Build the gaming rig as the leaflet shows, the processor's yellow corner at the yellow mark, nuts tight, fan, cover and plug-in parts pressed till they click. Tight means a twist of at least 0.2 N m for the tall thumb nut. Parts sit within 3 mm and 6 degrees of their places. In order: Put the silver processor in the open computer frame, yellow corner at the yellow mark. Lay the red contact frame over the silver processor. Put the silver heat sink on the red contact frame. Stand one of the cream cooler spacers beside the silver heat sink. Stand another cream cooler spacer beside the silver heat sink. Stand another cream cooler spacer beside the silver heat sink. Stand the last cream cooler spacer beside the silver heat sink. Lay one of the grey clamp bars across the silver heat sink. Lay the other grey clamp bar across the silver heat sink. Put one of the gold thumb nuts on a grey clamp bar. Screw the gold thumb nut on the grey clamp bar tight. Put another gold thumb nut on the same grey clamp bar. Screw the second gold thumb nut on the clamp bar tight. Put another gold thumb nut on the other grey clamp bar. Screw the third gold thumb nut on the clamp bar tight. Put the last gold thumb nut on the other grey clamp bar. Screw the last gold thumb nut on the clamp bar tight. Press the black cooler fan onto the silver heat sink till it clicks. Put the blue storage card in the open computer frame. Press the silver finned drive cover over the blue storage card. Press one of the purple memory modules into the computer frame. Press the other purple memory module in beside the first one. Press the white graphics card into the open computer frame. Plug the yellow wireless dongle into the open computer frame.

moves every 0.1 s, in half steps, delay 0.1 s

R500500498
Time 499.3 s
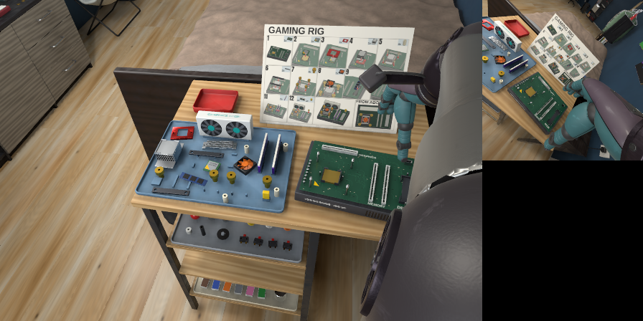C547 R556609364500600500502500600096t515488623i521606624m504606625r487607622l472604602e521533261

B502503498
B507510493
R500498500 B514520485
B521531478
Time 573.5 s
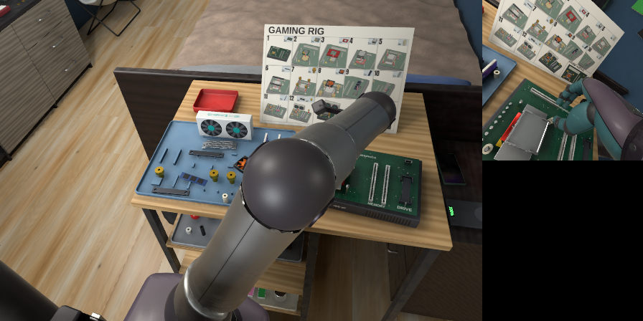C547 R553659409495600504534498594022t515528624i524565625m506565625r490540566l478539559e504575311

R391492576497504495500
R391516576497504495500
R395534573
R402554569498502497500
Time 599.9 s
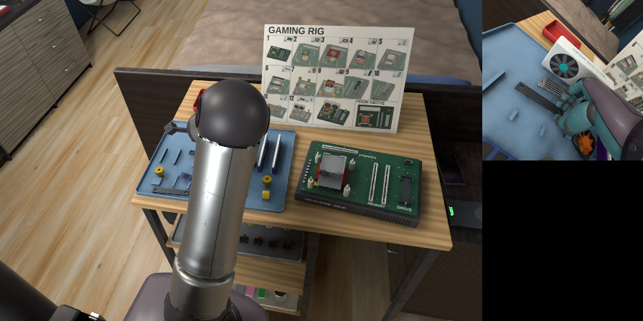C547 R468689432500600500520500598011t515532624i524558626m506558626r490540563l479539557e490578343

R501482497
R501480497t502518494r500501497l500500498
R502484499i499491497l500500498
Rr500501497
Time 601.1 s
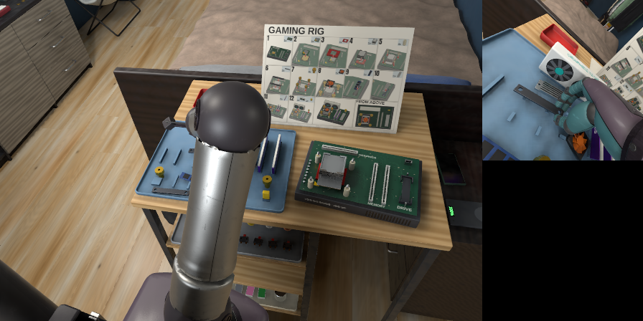C547 R468683432500600500520500598011t515532624i524558626m507558625r490543556l478541551e490577340

R549392484e514476419
R568388477502502503500e513478410
R587396473502502503500e513482410
R601408469502504503500e515488416
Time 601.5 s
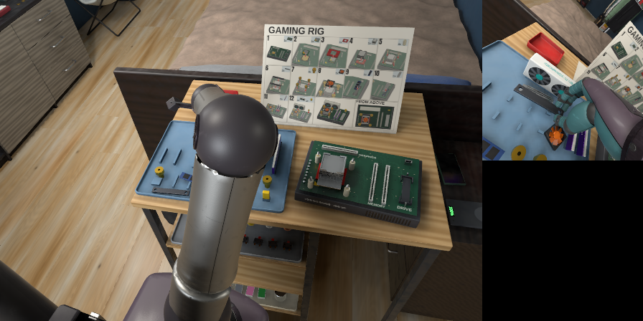C547 R476666430499600501522500598011t515532624i524558626m507558625r490543556l478541551e492573327

R613420466502504503500
R621432464500504504500
R629444461500504504500
R631454462501504506500e546514444
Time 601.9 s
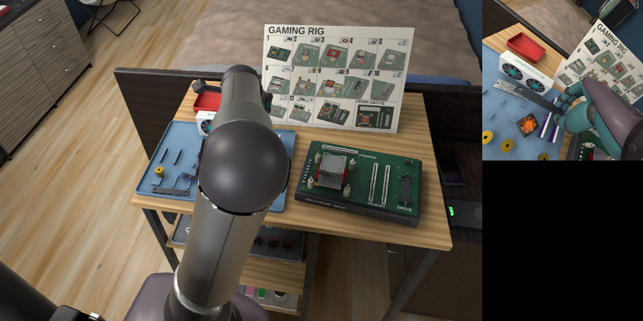C547 R495653424497600502524499597011t515532624i524558626m507558625r490543556l478541551e494571314

R635464460503504505500e557520447
R637470459503506505500e564526452
R636478457502506503500e566530455
R637486459502506503500
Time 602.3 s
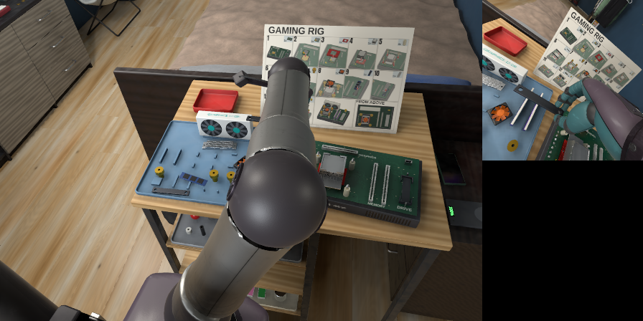C547 R517647418494600503527498596011t515532624i524558626m507558625r490543556l478541551e503574305

R637498459502504503500
R637508459502504503500
R634522458502504503500
R628540460502506503500
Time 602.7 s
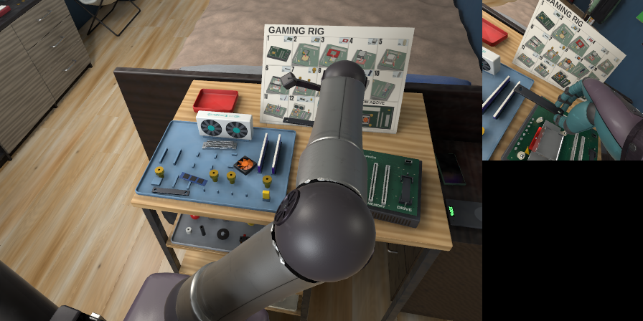C547 R540646412492600505529498596011t515532624i524558626m507558625r490543556l478541551e514580298

R604564467502504503500i498490496
R571592478e559550492
R538602489e547542500
R513592494500502500500e534530505
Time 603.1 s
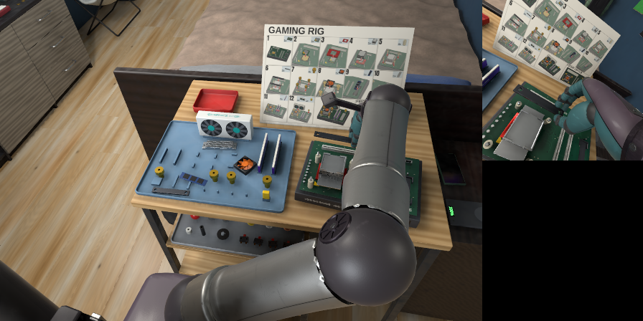C547 R557658407490599506531498595011t515532624i524558625m507558625r490543556l478541551e525589295

R501562497e519516507
R497532499e508508505
Re502502503
hold
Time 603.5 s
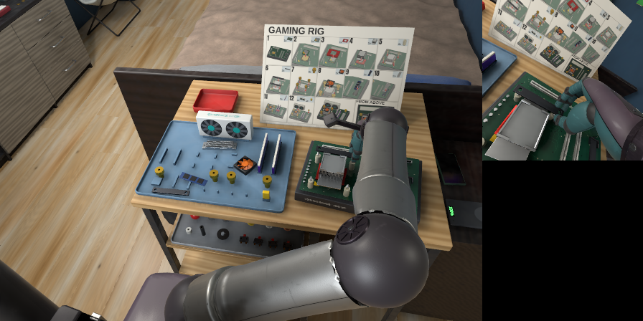C547 R558669406490599506532498595011t515532624i524558625m507558625r490543556l478541551e529593296

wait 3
R496498498
R495498499
hold
hold
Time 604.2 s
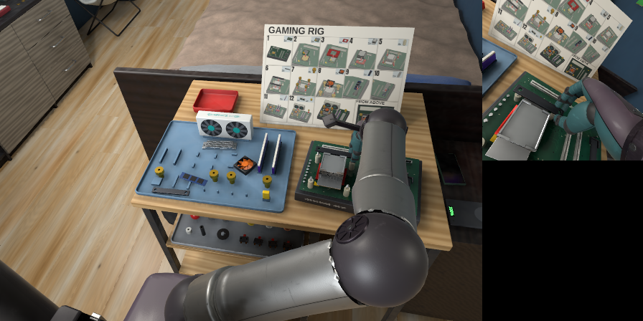C547 R558669406490599506532498595011t515532624i524558625m507558625r490543556l478541551e529593296

hold
R499500498499500498500
R499504498499502498500
R497506499
R497508499
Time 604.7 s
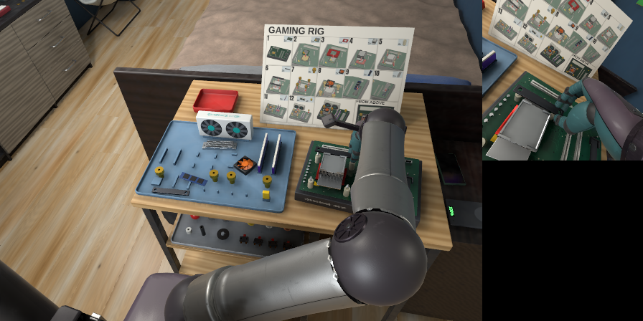C547 R558669406491599505532498595011t515532624i524558625m507558625r490543556l478541551e529592297

R497508499
R499508498
R499510498
R499512498
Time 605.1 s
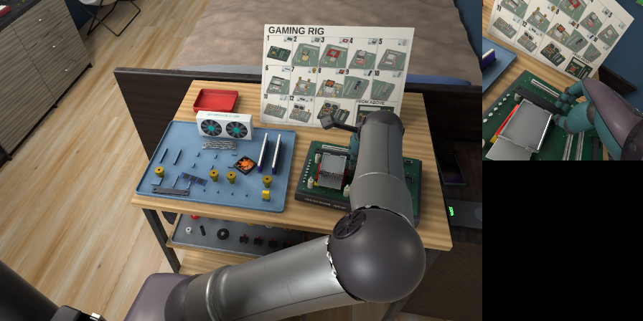C547 R558671407491599505533498594011t515532624i524558625m507558625r490543556l478541551e529592297

R499514498
R499514498
hold
hold
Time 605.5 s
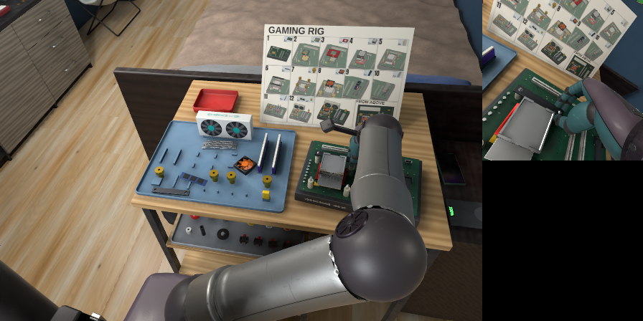C547 R558673407491599505533498594011t515532624i524558625m507558625r490543556l478541551e529593298

hold
hold
R497498499501500497500t501510497i499495498m500496498
R497494499t499500500i500499500m500499500
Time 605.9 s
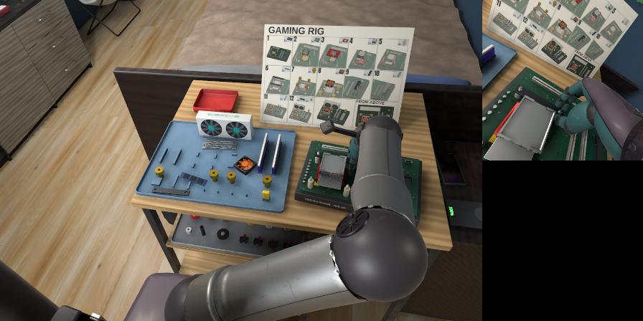C547 R558674407491599505533498594011t515532624i524558625m507558625r490543556l478541551e530593298

R497482499t500498500i500502500m500502500
R499470498500500500500t500496500i500504500m500504500
R499472498t500495500i500508500m500509500r500499502l500499502
Rt500497500r500497503l500499504
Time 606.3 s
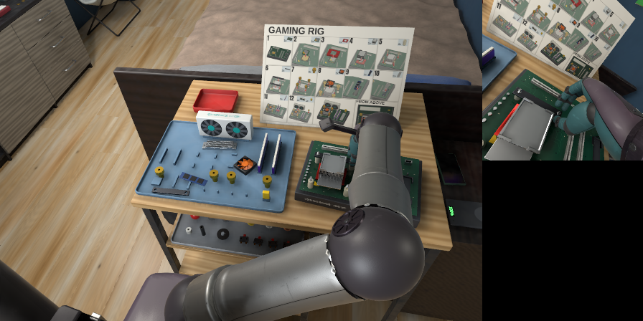C547 R558671407492600505533498594017t515528625i524561625m507561625r490543556l478541551e528592298

Rt500499500i499504500m500504500r500498506l500499503
Rt501501500r500499504l501499505
Rl501499504
Rr500500502l501499504
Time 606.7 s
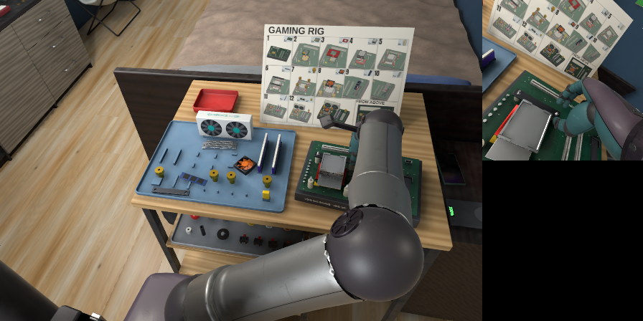C547 R558670407492600505533498594025t515527625i524566625m507567626r490540562l479539556e528591297

R499488498t500495500i500506500m500505500r500500502l500500502
R499468498
R481444500500498500500r500500502
R447426502500494500500
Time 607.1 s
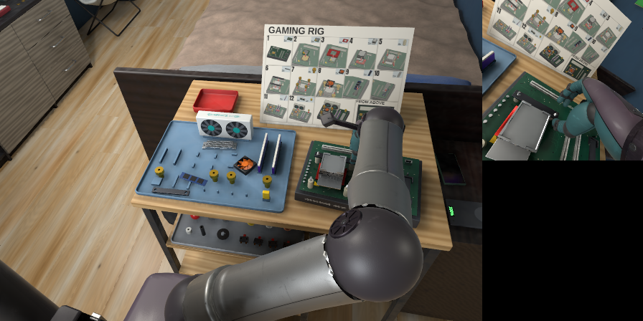C547 R558667407491599505533498594033t515523625i524571625m507571626r490540564l479539559e528591297

R405426506499486498500r500500502
R367440508498482497500e442458489
R342460510498478497500e440458494
R330474510498476497500e441460499
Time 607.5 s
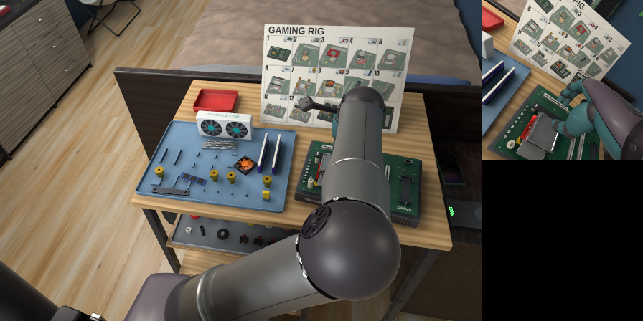C547 R542656408492600504526498597035t515522625i524572625m507572626r491540566l479539559e520585296

R329484511499476498500e442462505
R329492511499476498500e443466511
R329498511499476498500e445470517
R327504512498476497500e446472523
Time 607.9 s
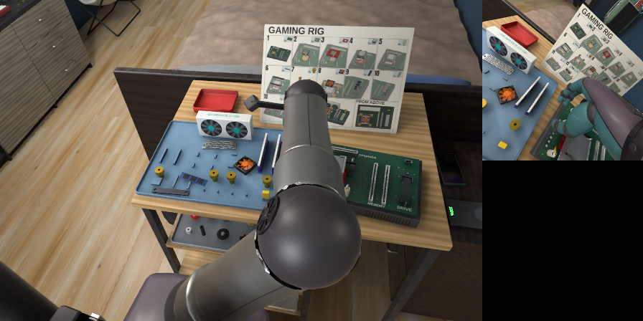C547 R513653410494600503512498599035t515522625i524572625m507572626r490540566l479539559e510578296

R327508512498476497500e446472531
R329512511499476498500
R328516509499476498500
R330520510501476497500
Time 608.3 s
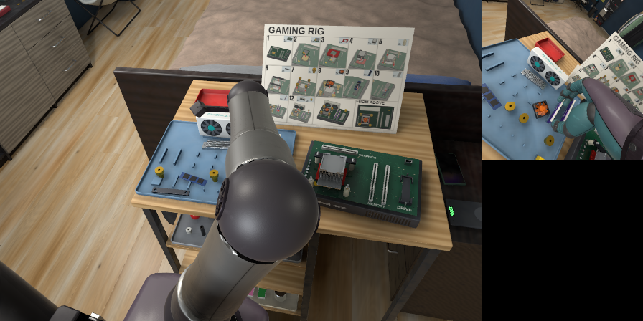C547 R485655412496600501498499600035t515522625i524572625m507572626r490540566l479539559e500573301

R335524509501476497500
R344528509501478497500e451488558
R353532508501480497500e478498567
R361538507501480497500e500508580
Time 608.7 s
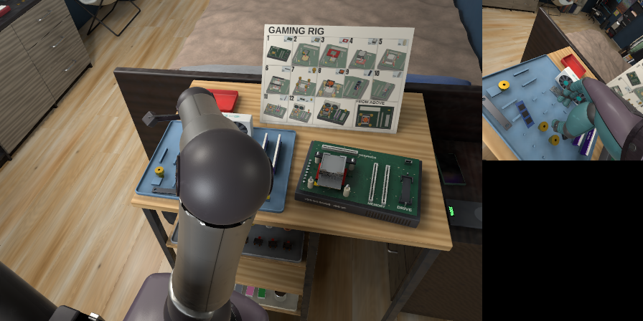C547 R457659414498600500485500599035t515522625i524572625m507572626r490540566l479539559e489570309

R367544508502482499500e504514591
R376556508502482499500e491516597
R387568506502484499500
R409574504500486500500
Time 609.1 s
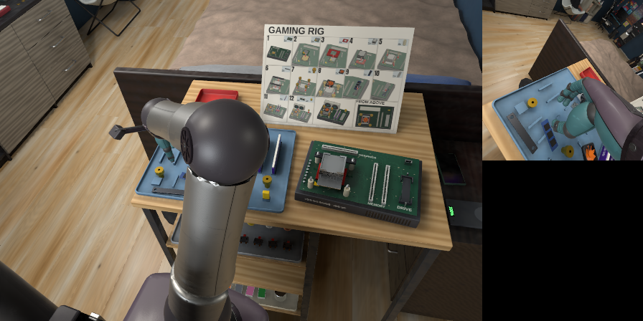C547 R435667416500600500475500597035t515522625i524572625m507572626r490540566l479539559e489572324

R437570501
R467554499500496500500
R488530496502498499500
hold
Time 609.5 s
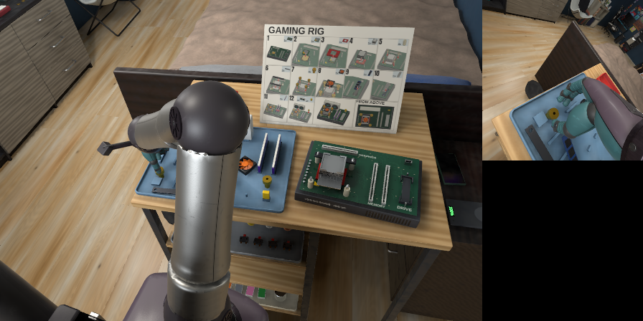C547 R425679416500600499470501595035t515522625i524572625m507572626r490540566l479539559e484574337

hold
R501498497
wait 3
R503498498
hold
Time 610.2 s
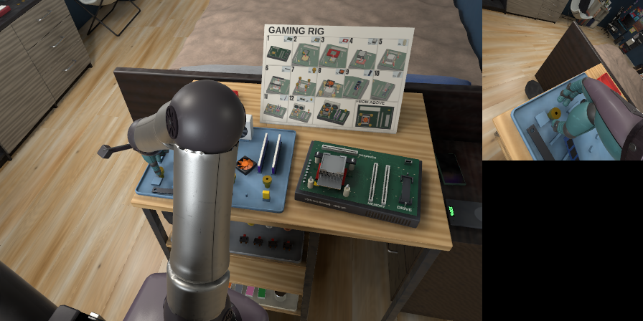C547 R425680416500600500469500595035t515522625i524572625m507572626r490540566l479539559e482574337

hold
hold
R502508496
R503518493
R503524493
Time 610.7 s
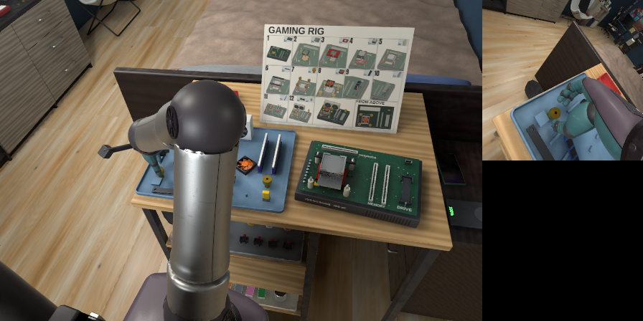C547 R425680416500600500469500595035t515522625i524572625m507572626r490540566l479539559e482574337

R502522496
R501514497
hold
hold
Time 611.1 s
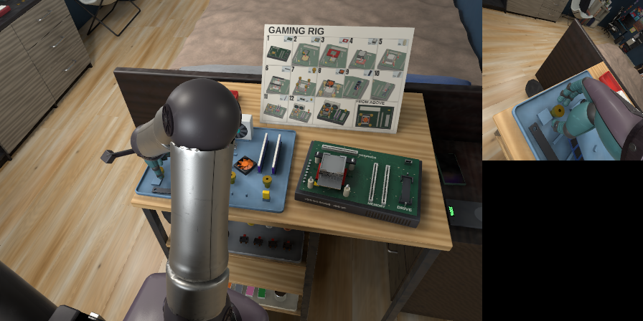C547 R425684416500600500469500595035t515522625i524572625m507572626r490540566l479539559e481575339

hold
Rt500506500i500495500m499494500
hold
Rt500506500i500495500m500494500
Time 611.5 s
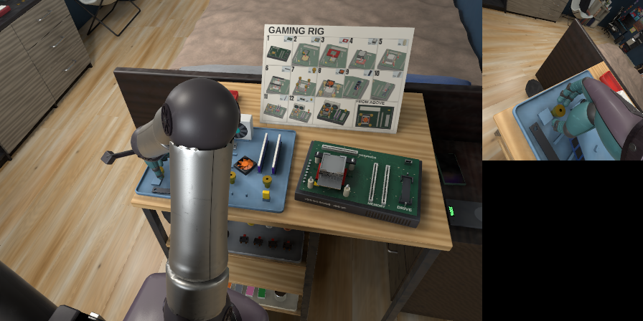C547 R425684416500600500469500595030t515524625i524570625m506569626r490540566l479539559e480575339

Rt500505500i500495500m500494500
Rt500505500i500495500m500494500
Rt500505500i500495500m500497500
Rt500500499i500495500m500500499
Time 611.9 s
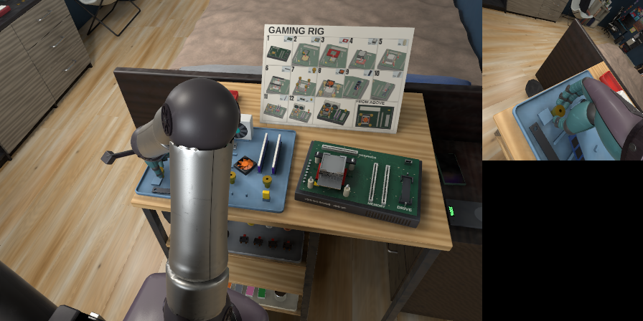C547 R425684416500600500469500595019t515529625i524564626m506563626r490540566l479539559e480575339

Rt500505498i500498499m500496498
Rt501511497i499496498m500493497r500500498l500500499
Rt501516496i499495498m500492497r500500497l501500497
hold
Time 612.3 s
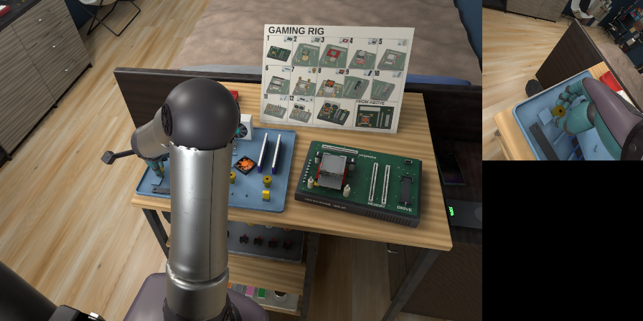C547 R425684416500600500469500595018t515530624i524562625m506562625r491540565l479539559e480575339

R502494499r500500497l501501497
R502488499t501513496r500500497
R502482499l500500498
R501480497r499500497l500500498
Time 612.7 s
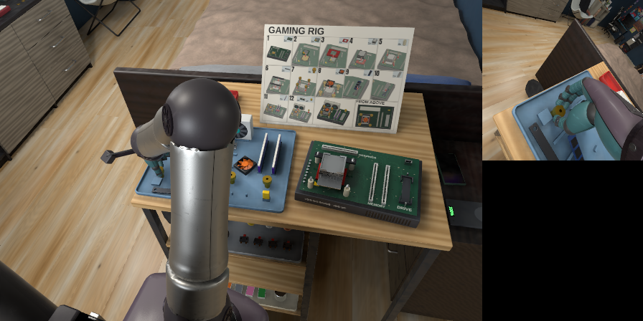C547 R425683416500600500469500595017t515531624i524562625m507563626r491540561l479540555e481575339

R501484497
R501490497r500501497l500501498
hold
hold
